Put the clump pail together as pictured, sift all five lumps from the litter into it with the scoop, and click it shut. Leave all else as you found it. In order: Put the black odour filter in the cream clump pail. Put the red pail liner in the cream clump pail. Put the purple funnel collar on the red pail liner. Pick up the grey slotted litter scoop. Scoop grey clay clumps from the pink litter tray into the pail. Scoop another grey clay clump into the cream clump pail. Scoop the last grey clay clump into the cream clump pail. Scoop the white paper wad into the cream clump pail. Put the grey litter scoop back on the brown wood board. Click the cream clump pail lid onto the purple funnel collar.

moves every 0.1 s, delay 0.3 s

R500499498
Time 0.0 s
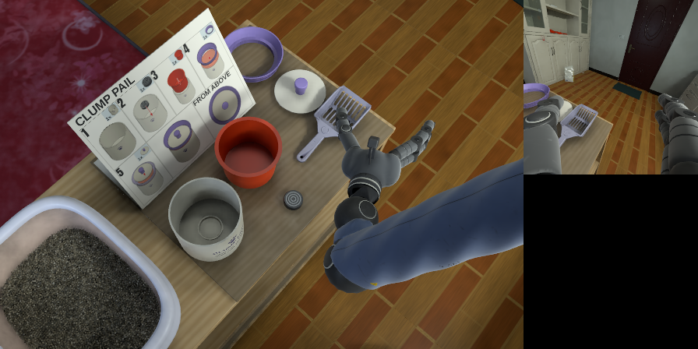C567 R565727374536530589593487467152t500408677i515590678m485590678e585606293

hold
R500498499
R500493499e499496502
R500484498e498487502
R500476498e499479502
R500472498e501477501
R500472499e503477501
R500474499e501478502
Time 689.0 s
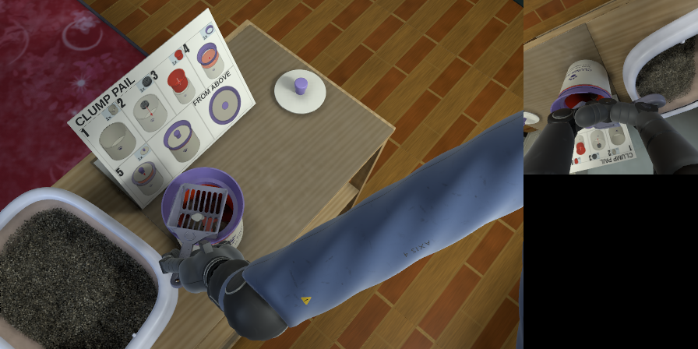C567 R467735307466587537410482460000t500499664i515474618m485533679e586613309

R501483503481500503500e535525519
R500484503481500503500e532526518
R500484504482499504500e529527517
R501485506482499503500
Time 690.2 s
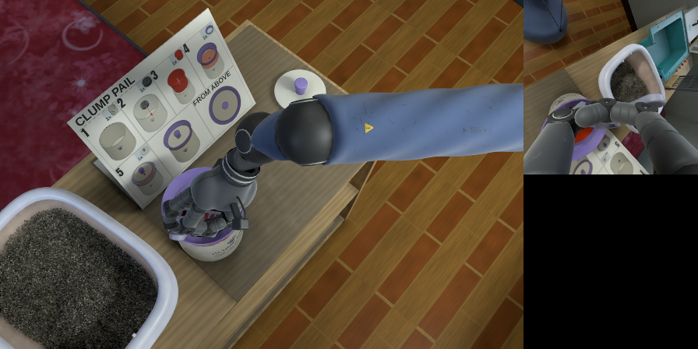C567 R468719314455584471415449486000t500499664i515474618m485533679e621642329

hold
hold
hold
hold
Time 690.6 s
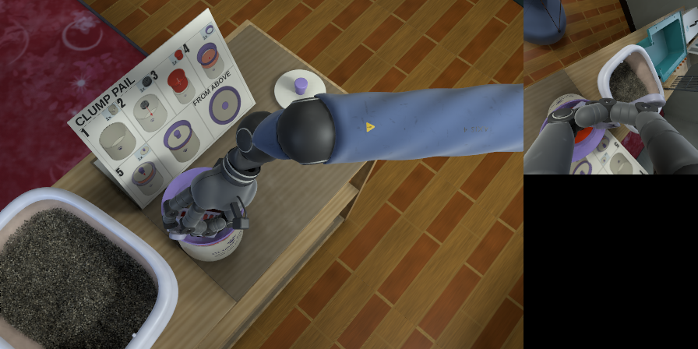C567 R468719314454584471415449486000t500499664i515474618m485533679e621642329

hold
hold
hold
hold
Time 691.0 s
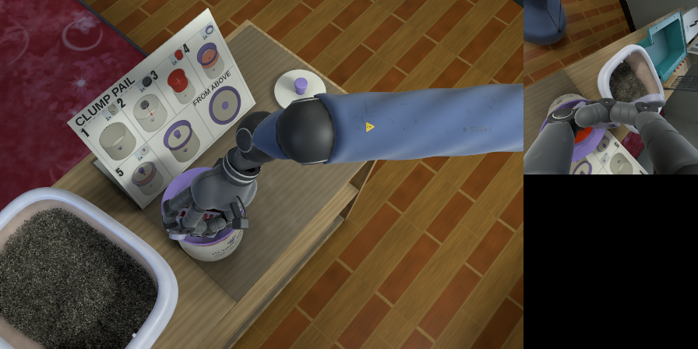C567 R468719313454584471415449486000t500499664i515474618m485533679e621642329

R499501492508500499500e494487493
R497503486515500497500
R496503483519501496500
R496505486519501496500
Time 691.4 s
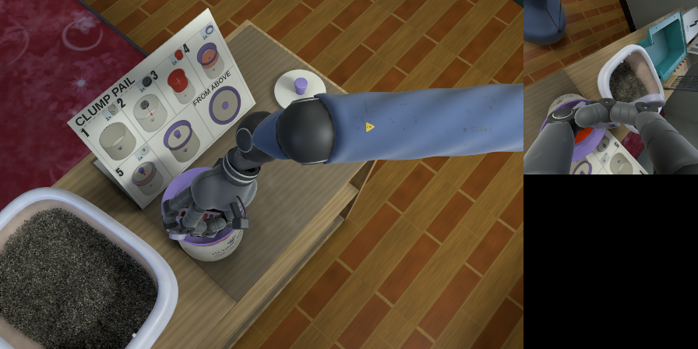C567 R468719314454584472415449486000t500499664i515474618m485533679e621642329

R496507491519502497500
R496509494519503497500e473472482
R496510495519503496500e468471480
R494510496519504496500e463472479
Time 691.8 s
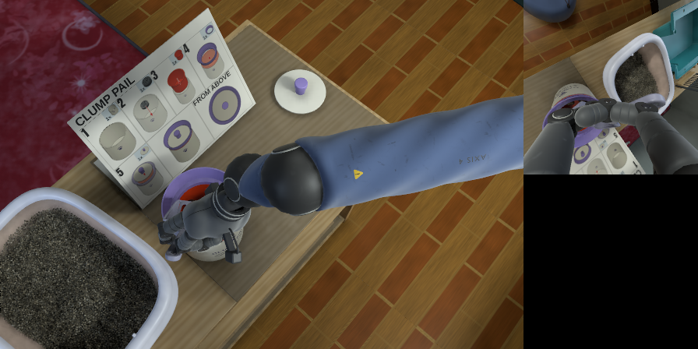C567 R467722309459591495413459474000t500499664i515474618m485533679e614631323

R493510499518505496500
R493510502518506495500
R492509505518506495500
R491509505517506496500
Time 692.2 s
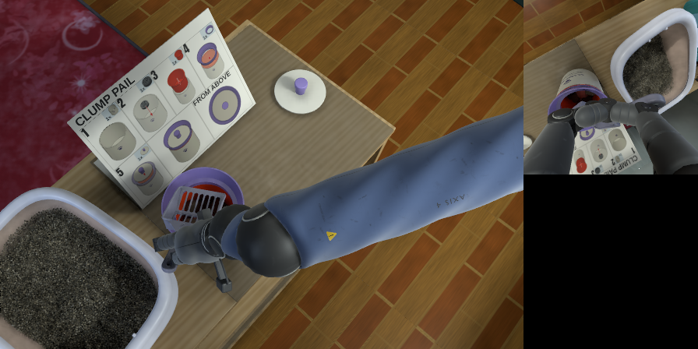C567 R465726309464591521409471469000t500499664i515474618m485533679e601619315

R495505503511504497500
R499501500
hold
hold
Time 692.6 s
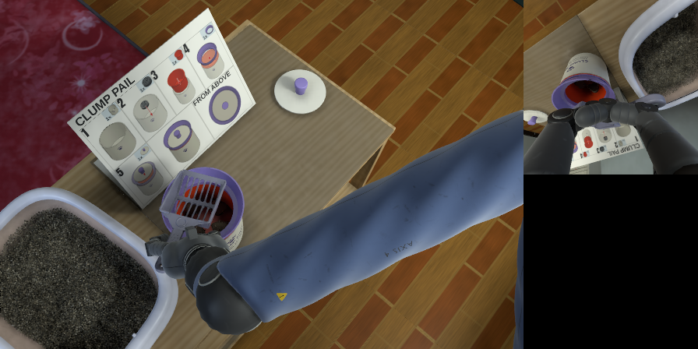C567 R462730312472586544406484471000t500499664i515474618m485533679e582610306

R500499498501500500500
R499499498
hold
hold
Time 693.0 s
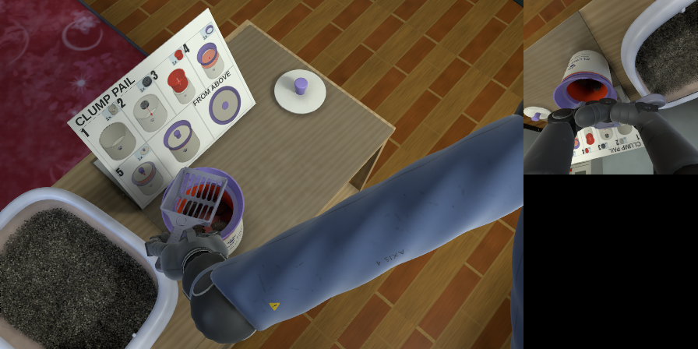C567 R462730312473585545405485471000t500499664i515474618m485533679e578609304

hold
hold
hold
hold
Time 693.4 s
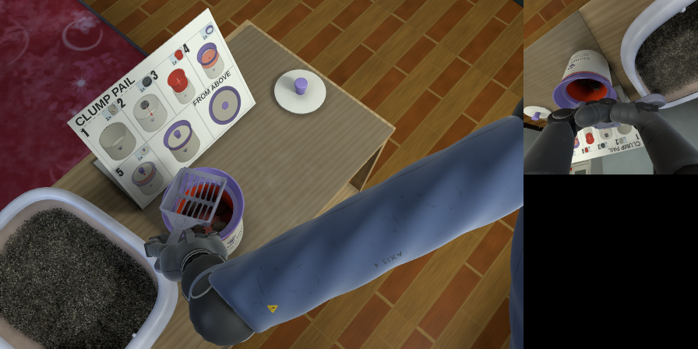C567 R462730312473585546405485471000t500499664i515474618m485533679e578609304

hold
hold
hold
hold
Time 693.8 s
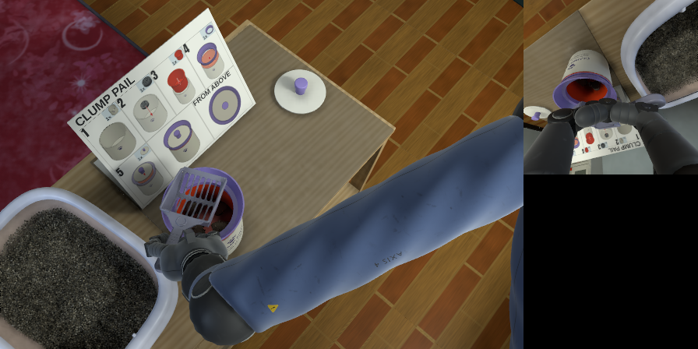C567 R462730312473585546405485471000t500499664i515474618m485533679e578609304

hold
hold
hold
R499494516495504503500e514508511
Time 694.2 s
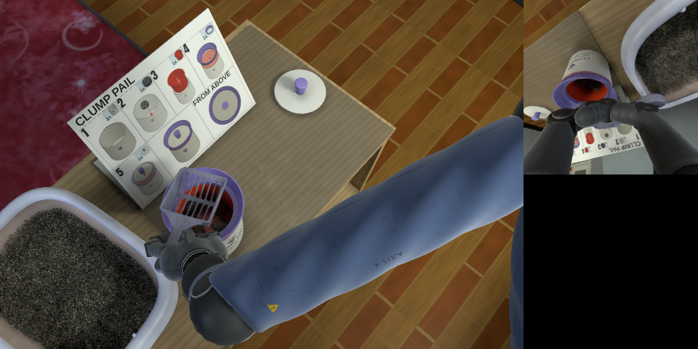C567 R462730312473585546405485471000t500499664i515474618m485533679e578609304

R498489534491508505500e527515520
R499487544488510507500e531521525
R499487543488510507500
R498486542489510507500
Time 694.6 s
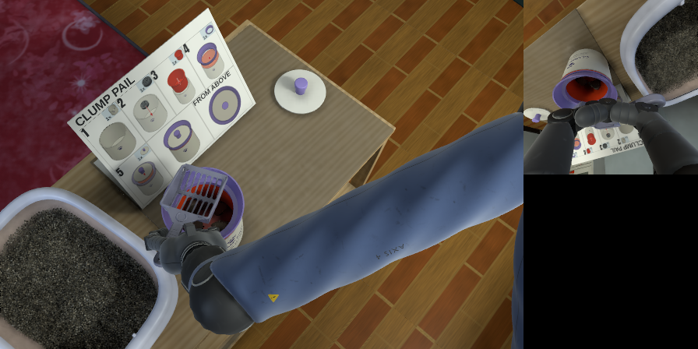C567 R462729319472586542405480478000t500499664i515474618m485533679e583611307

R498487541490510507500
R498487541490510507500e520520517
R499487541489510507500e517519515
R499487541489510507500e515520515
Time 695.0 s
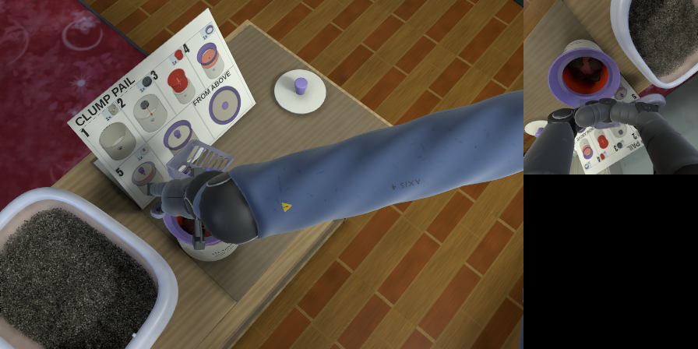C567 R461725335470590532405470494000t500499664i515474618m485533679e592618314

R499488541489510507500e512520516
R498488540490509507500e509519514
R498488537491509506500
R499492522495506504500
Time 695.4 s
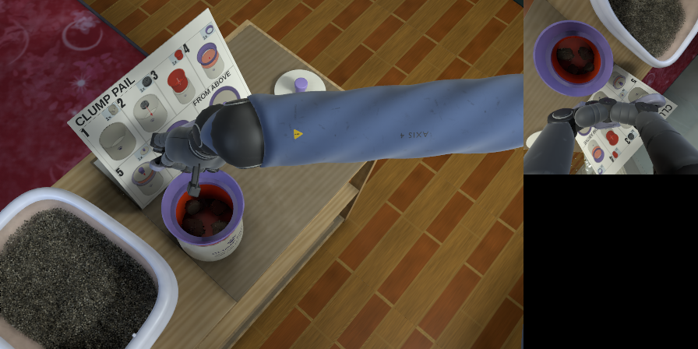C567 R461720352465591523409462513000t500499664i515474618m485533679e599625320

R500495507
hold
hold
hold
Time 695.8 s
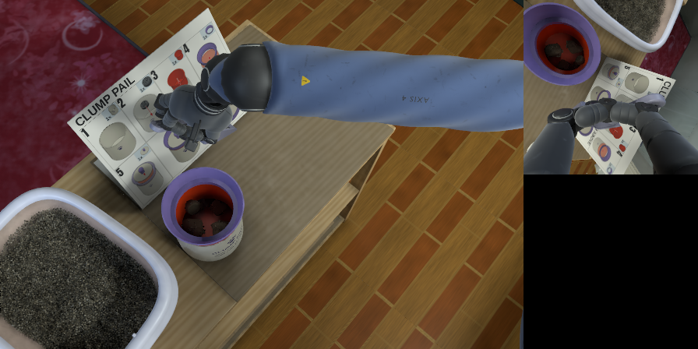C567 R461717365461590517414458527000t500499664i515474618m485533679e602631324

hold
R517508504504500496500
R535516510509500492500e512509505
R546517513512500490500e516508505
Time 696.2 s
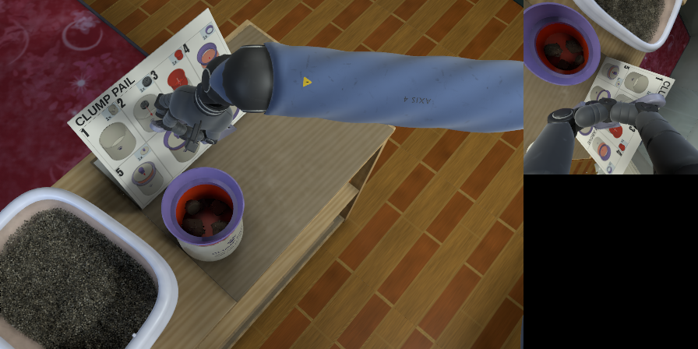C567 R461717365461590517414457527000t500499664i515474618m485533679e602631324

R547514514512500489500e513500500
R547512513512500488500e510494495
R546512513513500487500e508494494
R546513514513501487500e508495495
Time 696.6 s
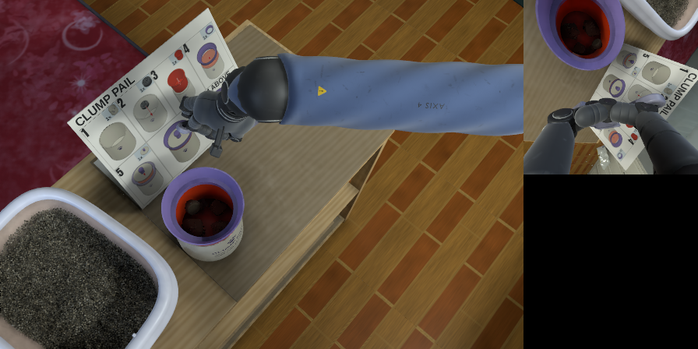C567 R476723370470591528409464522000t500499664i515474618m485533679e608633325

R546513514513501488500e508495496
R546515513512501488500e508498498
R544517513512501489500e506500500
R539521512511500490500e503504502
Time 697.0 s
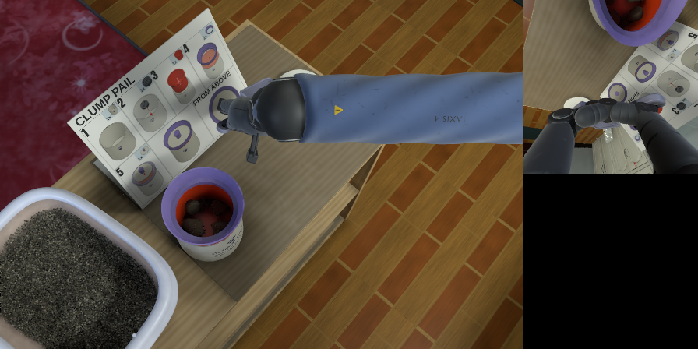C567 R498730377487588545404478516000t500499664i515474618m485533679e614630322

R536526510510500490500e500507504
R532531509509501491500e497510507
R528534508508501492500e494512510
R525538507507501493500e492515512
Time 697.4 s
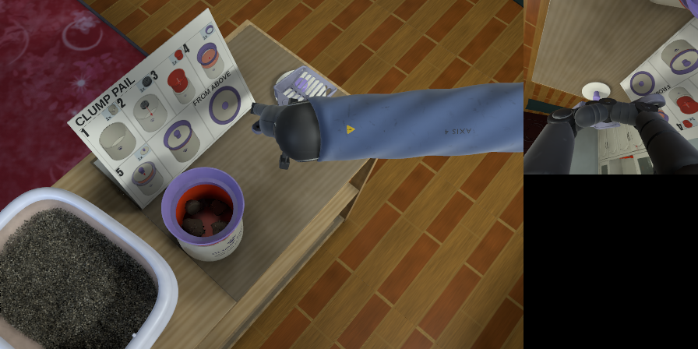C567 R516739383499582558401490513000t500499664i515474618m485533679e617631322

R523541506507500494500e491518513
R522542506506500495500e490520513
R521541506506500495500e488520513
R522541506506500495500e488525515
